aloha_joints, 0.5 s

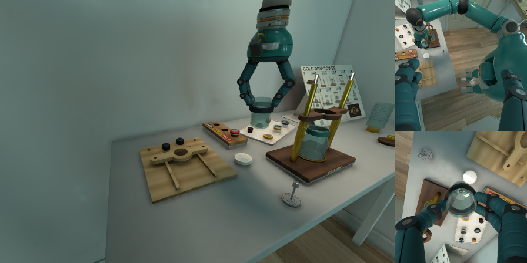R joints 87 54 -60 81 81 -97 -1, 565 -231 962, 5 -7 -100, 71 71 -1, 41, tips 0 -29 145, 12 29 147, -12 29 147. L joints 112 55 -29 77 -49 107 -100, 380 85 1381, -16 -67 -72, -98 5 17, 126, tips 0 75 145, 12 -74 147, -12 -74 147. Torso joints 467. Base. Head -9 24. Camera 199 -14 1051, 90 -14 -41, -15 -99 0
[1.957, 0.956, -0.499, 1.343, -0.852, 1.865, -1.753, 1.00, 0.000, 0.075, 0.145, 0.012, -0.074, 0.147, -0.012, -0.074, 0.147, 1.510, 0.937, -1.055, 1.412, 1.418, -1.690, -0.015, 0.33, 0.000, -0.029, 0.145, 0.012, 0.029, 0.147, -0.012, 0.029, 0.147, 0.467, 0.000, 0.000, 0.000, -0.150, 0.419]

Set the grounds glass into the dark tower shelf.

[1.957, 0.956, -0.499, 1.344, -0.852, 1.864, -1.752, 1.00, 0.000, 0.075, 0.145, 0.012, -0.074, 0.147, -0.012, -0.074, 0.147, 1.591, 0.963, -1.025, 1.023, 1.438, -1.742, -0.455, 0.21, 0.000, -0.016, 0.142, 0.012, 0.017, 0.144, -0.012, 0.018, 0.145, 0.467, 0.000, 0.000, 0.000, -0.150, 0.420]
